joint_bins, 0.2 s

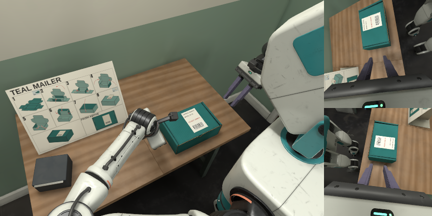R joints 109 82 -110 122 111 -67 -44, 376 -252 161, 9 46 -88, 98 -19 0, 40. L joints 105 54 -106 121 94 -56 -37, 432 119 161, 19 -39 -90, -94 17 -28, 40. Torso joints 365. Base. Camera 93 413 890, 46 -42 -78, -63 -77 4

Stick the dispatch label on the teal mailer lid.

done
